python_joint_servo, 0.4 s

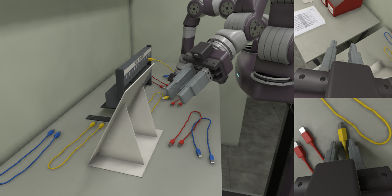R joints 21 61 20 96 -75 -29 8, 461 -232 18, 33 37 -87, 73 -68 -1, 26. L joints 55 0 18 135 -9 -31 4, 320 525 364, 55 64 -53, 76 -65 -1, 29. Torso joints 788. Base. Camera 263 987 563, 24 -88 -41, -97 -26 -1
right.servo_j([0.368, 1.059, 0.347, 1.680, -1.307, -0.501, 0.131])
right.gripper.move(0.026)
left.servo_j([0.958, 0.003, 0.318, 2.356, -0.154, -0.549, 0.072])
left.gripper.move(0.029)
torso.move(0.788)
base.move(0.000, 0.000, 0.000)

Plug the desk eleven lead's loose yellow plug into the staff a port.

right.servo_j([0.366, 1.054, 0.355, 1.678, -1.288, -0.499, 0.112])
right.gripper.move(0.000)
